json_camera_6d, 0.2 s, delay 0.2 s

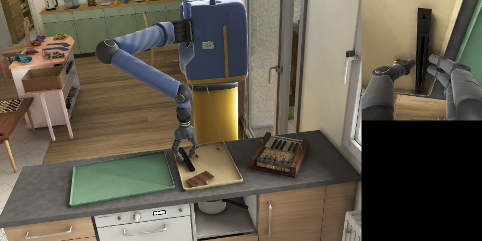R 26 185 2044, 4 90 44, -96 16 -23, 30, tips 0 -27 177, 15 26 178, -15 25 178. Base. Camera 1131, -8 -89 -45
{"arm": {"position": [0.026, 0.185, 2.044], "rotation": [0.279, 0.409, -0.869, -0.960, 0.155, -0.235], "gripper": 0.030, "thumb": [0.000, -0.027, 0.177], "index": [0.015, 0.026, 0.178], "middle": [-0.015, 0.025, 0.178]}, "base": [0.000, 0.000, 0.000]}

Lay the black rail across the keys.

{"arm": {"position": [0.026, 0.185, 2.044], "rotation": [0.278, 0.408, -0.869, -0.960, 0.155, -0.234], "gripper": 0.018, "thumb": [0.000, -0.019, 0.177], "index": [0.015, 0.019, 0.178], "middle": [-0.015, 0.019, 0.178]}, "base": [0.000, 0.000, 0.000]}
